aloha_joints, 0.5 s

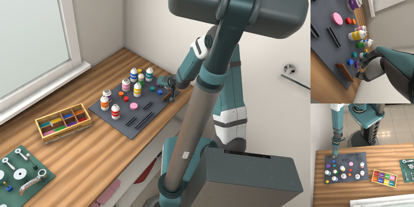R joints -24 32 128 -26 -46, 535 196 99, 44 -28 -86, 52 86 -2, 20, tips 14 29 125, 24 64 126, 6 64 126. Torso joints 656. Base. Camera -402 282 1013, 67 -3 -75, 8 -99 11
[-0.418, 0.559, 2.229, -0.451, -0.801, 0.21, 0.014, 0.029, 0.125, 0.024, 0.064, 0.126, 0.006, 0.064, 0.126, 0.656, 0.000, 0.000, 0.000]

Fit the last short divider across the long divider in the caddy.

[-0.373, 0.647, 2.211, -0.540, -0.801, 0.21, 0.015, 0.029, 0.125, 0.024, 0.064, 0.126, 0.006, 0.064, 0.126, 0.656, 0.000, 0.000, 0.000]
